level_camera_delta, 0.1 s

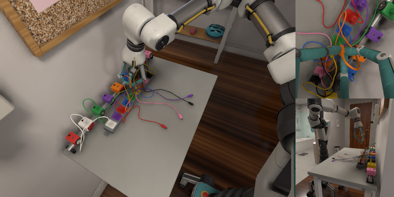R -101 511 491, -23 97 10, -84 -25 47, 1, tips 0 -14 197, 2 1 198, -5 1 198. Base. Camera 681, -3 79 62, 100 4 0

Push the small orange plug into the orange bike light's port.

R478502547500500497549t500528488i462478476m538479476 B500500500
